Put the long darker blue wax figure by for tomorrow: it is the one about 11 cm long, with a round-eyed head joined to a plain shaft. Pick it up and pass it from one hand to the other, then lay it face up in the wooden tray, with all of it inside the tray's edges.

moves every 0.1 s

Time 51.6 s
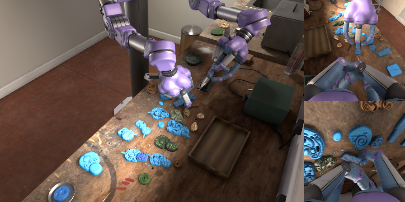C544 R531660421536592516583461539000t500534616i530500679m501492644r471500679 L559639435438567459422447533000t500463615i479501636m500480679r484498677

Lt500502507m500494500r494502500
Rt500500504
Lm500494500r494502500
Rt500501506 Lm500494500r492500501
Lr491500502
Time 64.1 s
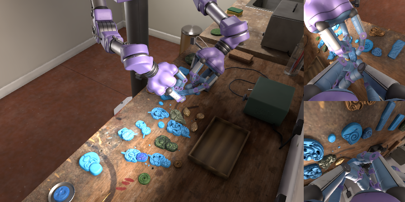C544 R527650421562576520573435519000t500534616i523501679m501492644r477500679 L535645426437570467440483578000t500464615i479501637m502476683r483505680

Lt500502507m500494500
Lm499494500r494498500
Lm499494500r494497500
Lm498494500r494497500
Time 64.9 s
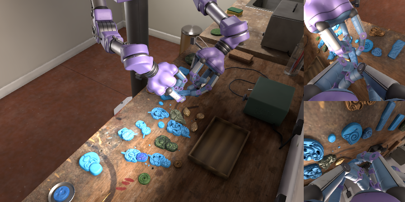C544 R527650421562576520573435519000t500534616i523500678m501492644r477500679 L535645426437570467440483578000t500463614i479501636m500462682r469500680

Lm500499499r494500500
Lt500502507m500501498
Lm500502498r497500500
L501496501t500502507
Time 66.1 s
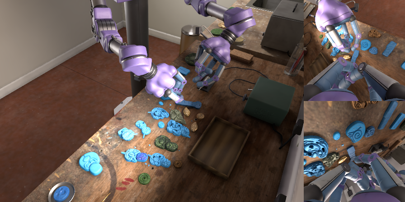C544 R526650418562576520573435519000t500534616i513500674m500492644r487500674 L540637429438571466437481575000t500463615i479501636m500463679r463501679

R500500500t500500504i509500503r492500502 Lt500502507
Ri506500500r494500500
Rt500501505i506500500r494500500
Rt500501506i506500500m500493493r494500500 Lt500503506
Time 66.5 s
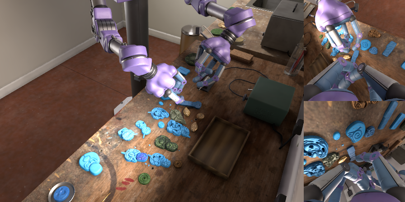C544 R526650418562576520573435519000t500534615i519500674m500492644r481500674 L540637429438571466437481575000t500463615i479501636m500463679r463501679

Ri507500501r493500500 Lt500503506
Ri508500501r493500501
Rt500500504i508500502r492500502
Rt500500503i509500502r491500502 Lt500502508
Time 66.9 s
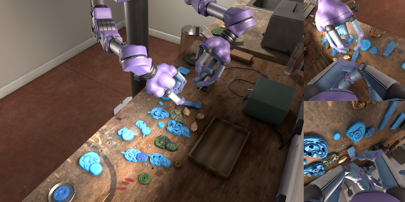C544 R526650418562576520573435519000t500534616i528500676m501492644r473500676 L540637429438571466437481575000t500463615i479501636m500463679r463501679

Ri510500502r491500502
Rt500500504i509500502r491500502 Lt500502507
Ri510500502r490500502
Rt500501505i510500501r490500501
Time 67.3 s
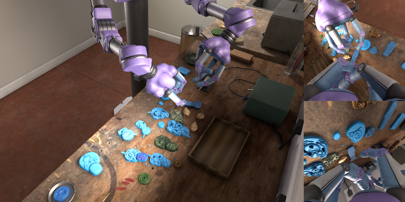C544 R526650418562576520573435519000t500533615i539500678m501491644r462500678 L540637429438571466437481575000t500463615i479501636m500463679r463501679

Rt500501506i510500501r491500501 Lt500503506
Ri510500501r490500501 Lt500503506
R501499502498498502500i510500501r490500501 L506497504500499500500
R503498504495494505500t500500504i510500501r490500501 L514493509500498501500
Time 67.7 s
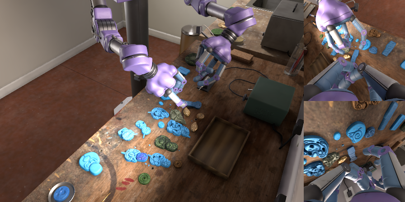C544 R526650418561577520574436522000t500534616i550500679m501492645r451500679 L542636430439571466436481575000t500463614i479501636m500463679r463501679

R505498506492491507500t500500503i510500500r490500500 L523490515500497501500t500502508
R505500506490489508500i510500500r490500500 L528489518500496502500t500502507
R504500506489489509500t500500504i510500500r490500500 L531489523500495502500
R504500505488488510500i509500500r490500500 L534490528500494501500
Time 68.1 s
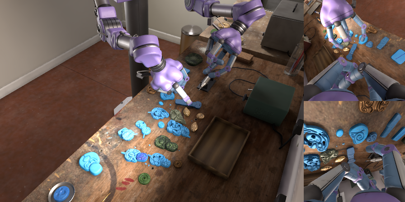C544 R528650420548586516576450542000t500533615i562500679m501491644r439500679 L554631438440570461432480570000t500463615i479501636m500463679r463501679

R505501504488488511500t500501506r492500500 L533491531500494501500
R504501503489488511500 L530492533501494501500
R504500502489488511500 L526493532501494500500t500503506
R505499502488488511500 L521494530501495499500
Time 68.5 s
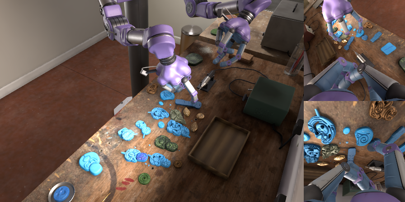C544 R529650421532594508573470562000t500534615i566500679m501492644r433500679 L566628451444570456425480563000t500463614i479501636m500463679r463501679

R505499501488488511500 L517496527500496499500t500503507
R505500500489488511500 L514497524500497499500
R506501500489488512500 L508498516
R507501500489488512500t500500507 L503499507501500500500
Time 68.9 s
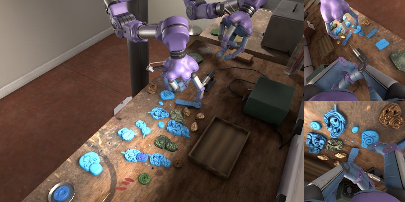C544 R531651421516599497563492577000t500534615i566500679m501492644r433500679 L571626460447571453422482560000t500463616i479501636m500463679r463501679

R508501500489488511500 L501500501501500500500
R507501500489488511500 L500500499
R508502500489487511500
R509502500489487511500 Lt500503506
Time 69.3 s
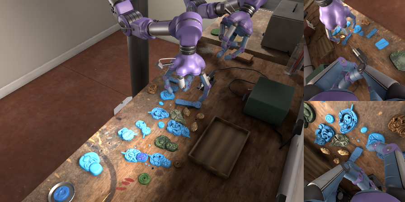C544 R533651420503599483547514587000t500534615i566500679m501492644r433500679 L571627460447571454422481560000t500463615i479501636m500463679r463501679

R509502499490488511500
R509501499491489511500 Lt500503507
R508502498492490509500
R507505499493491507500 Lt500502508
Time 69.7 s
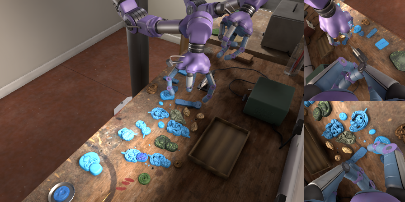C544 R536652419492595471530530590000t500534616i566500679m501492644r433500679 L571627460447571454422481560000t500464615i479501636m500463679r463501679

R505505500495494505500 Lt500502507
hold
hold
hold
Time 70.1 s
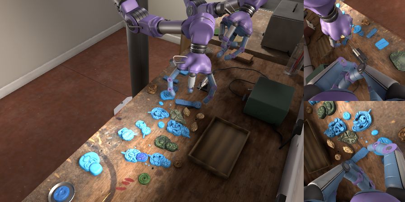C544 R537653419490594467526534590000t500535615i566500679m501492644r433500679 L571626460447571454422481560000t500463615i479501636m500463679r463501679

R500500500 Lt500503506
R500502499500499500500
R500504499 Lt500503507
R500506499499499500500
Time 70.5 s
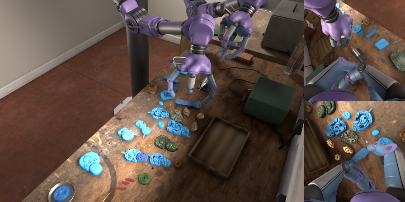C544 R537654419491594467525534591000t500534615i566500679m501492644r433500679 L571627460447571454422481560000t500464615i479501636m500463679r463501679

R500506499
R500506500 Lt500502507
R500506500
R500506500
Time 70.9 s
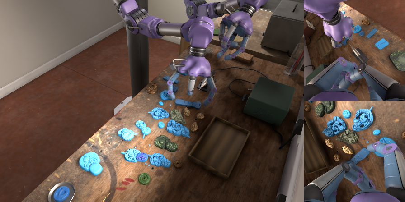C544 R537656418491594466525535590000t500534615i566500679m501492644r433500679 L571627460447571454422481560000t500463615i479501636m500463679r463501679

R500506500 Lt500503506
R500506500
R500506500
R500505500
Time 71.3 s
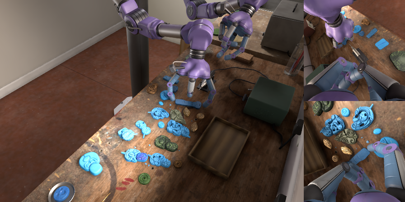C544 R537659418491594467525535591000t500534615i566500679m501492644r433500679 L571627460447571454422481560000t500464614i479501636m500463679r463501679

R500504500 Lt500502508
R500503500
R500502500 Lt500502507
R500502500
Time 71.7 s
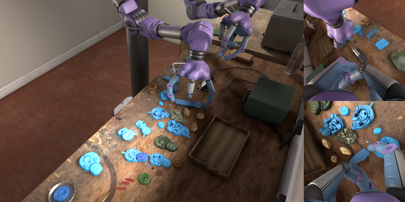C544 R537660418491594466525535590000t500534616i566500679m501492644r433500679 L571627460447571454422481560000t500463615i479501636m500463679r463501679

hold
R500501500 Lt500503506
R500501500 Lt500503506
R500502500
Rr499500500
R500500500i501499499r499500499 Lt500502508
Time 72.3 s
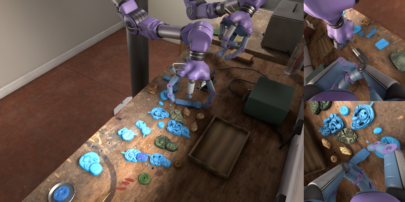C544 R537660419491594466525535590000t500534615i566500679m501492644r433500679 L571626460447571454422481560000t500463614i479501636m500463679r463501679

Ri502499499r498500499
hold
Ri501500500r499500500
Rr501500500
Lt500503506
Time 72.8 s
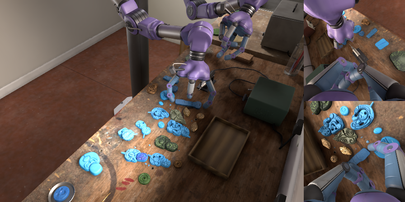C544 R537660418491594466525535590000t500534615i568499679m501492644r432500678 L571627460447571454422481560000t500463615i479501636m500463679r463501679

Ri492501501r509500501 Lt500503506
Ri489501501r510500501
Ri489500500r510500501
Ri489500499r511500500 Lt500502508
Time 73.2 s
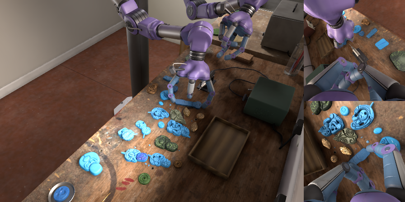C544 R537660418491594466525535590000t500534616i562500680m501492644r438500680 L571626460447571454422481560000t500463615i479501636m500463679r463501679

Ri486500498r512501499 Lt500502507
Rr514501497
Ri486500497r514501497 Lt500503506
hold
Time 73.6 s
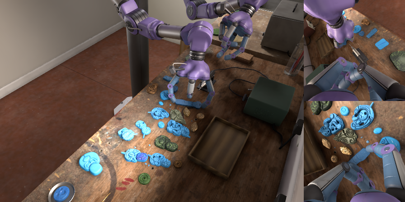C544 R537660418491594466525535590000t500535615i561500680m501492644r440500680 L571626460447571454422481560000t500463615i479501636m500463679r463501679

Rr514502498 Lt500503507
Ri486501497r514503497 Lt500503506
hold
Lt500503507
hold
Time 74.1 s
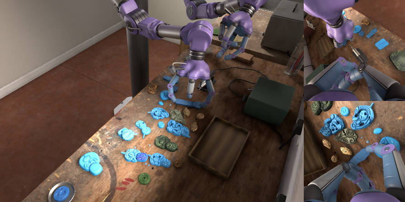C544 R537660418491594466525535590000t500534615i561500679m501492644r442500679 L571626460447571454422481560000t500464614i479501636m500463679r463501679

hold
Ri508500500r489500500 Lt500502507
Ri512500500r488500501
Ri512500500r487500501
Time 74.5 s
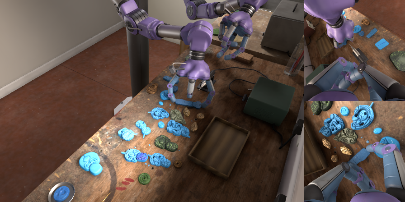C544 R537660419491594466525535590000t500534616i565500679m501492644r436500679 L571626460447571454422481560000t500463615i479501636m500463679r463501679

Ri506500500r491500500 Lt500503507
Ri499500500r496501500 Lt500503506
Ri495500500r500501499
Ri495500500r506501499
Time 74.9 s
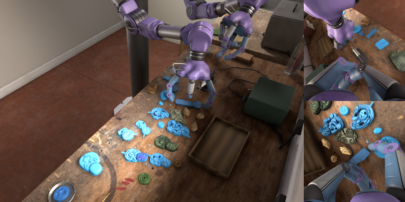C544 R537660419491594466525535590000t500534615i570500679m501492644r429500679 L571627460447571454422481560000t500463614i479501636m500463679r463501679

Rr511501499 Lt500502508
Rr505500500
Rr500500501
hold
Rr497499500
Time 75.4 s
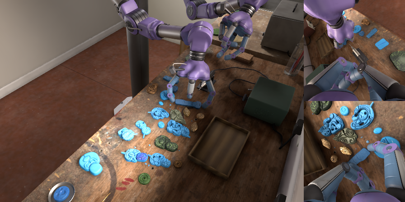C544 R537660418491594466525535590000t500534616i567500679m501492644r435500679 L571626460447571454422481560000t500463615i479501636m500463679r463501679

Rr496499500 Lt500503506
R499494500 Lt500503506
R499483499500501499500r499500500
R498476498501503496500i500500499
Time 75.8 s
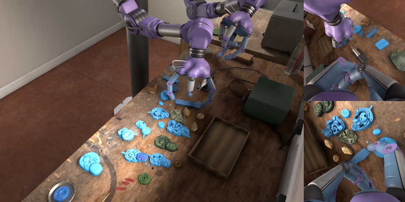C544 R537656418492594466526535590000t500534615i567500679m501492644r432500679 L571626460447571454422481560000t500463614i479501636m500463679r463501679

R496478499503507493500 Lt500502508
R493486499504510490500i501500500 Lt500502507
R492493499505512488500
R492498500506513487500
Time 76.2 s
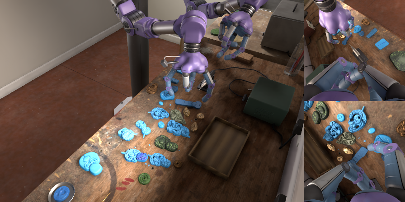C544 R535650418502596472544524587000t500534615i568500679m501492644r432500679 L571626460447571454422481560000t500463615i479501636m500463679r463501679

R492500500506514487500
R492500500506514487500
R492500501506514487500 Lt500503506
R493500501507514487500 Lt500503506
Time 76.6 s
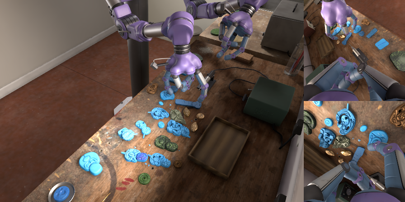C544 R532650419515597479564507577000t500534616i568500679m501492644r432500679 L571626460447571454422481560000t500463614i479501636m500463679r463501679

R494499502507514487500 Lt500503507
R493499502507513487500
R494500503508513487500
R495499503508513487500
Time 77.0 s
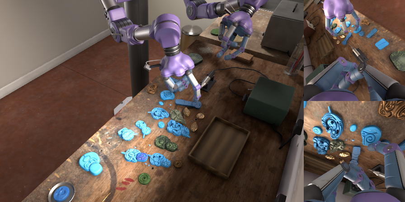C544 R530650420529594485577486562000t500534615i568500679m501492644r432500679 L571626460447571454422481560000t500463615i479501636m500463679r463501679

R495500503508513488500
R495500503508513488500
R496500503508514487500
R497500503508514487500 Lt500503506
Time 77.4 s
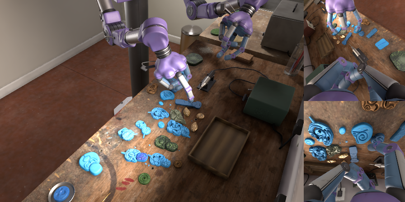C544 R529650421543589487583466543000t500534616i568500679m501492644r432500679 L571627460447571454422481560000t500463614i479501636m500463679r463501679

R498501504509513488500
R498501503509513488500 Lt500503507
R498502502508513488500 Lt500502508
R498502501508513487500
